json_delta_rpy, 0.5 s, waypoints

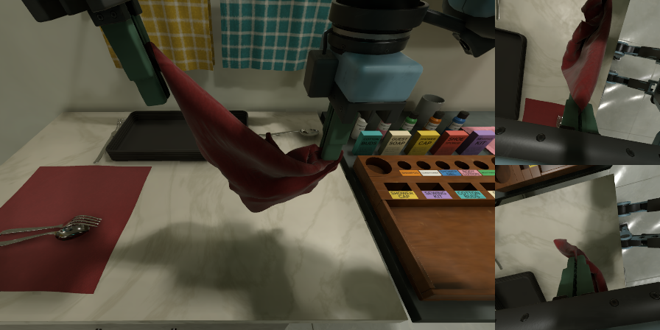R 437 -106 1028, -1 -2 -100, -100 1 1, 2. L 436 96 1106, 0 -15 -99, -100 0 0, 2. Base. Head 0 45. Camera 227 0 1206, 71 0 -71, 0 -100 0

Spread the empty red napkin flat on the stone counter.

{"right": {"position": {"x": 2.0, "y": -0.7, "z": -6.2}, "rotation": {"roll": 0.0, "pitch": -0.1, "yaw": 0.0}}, "left": {"position": {"x": 3.5, "y": 3.0, "z": 18.3}, "rotation": {"roll": 3.5, "pitch": 0.0, "yaw": 0.0}, "grip": 0.00}, "base": {"forward": -0.2, "left": 0.0, "turn_left": 0.0}}
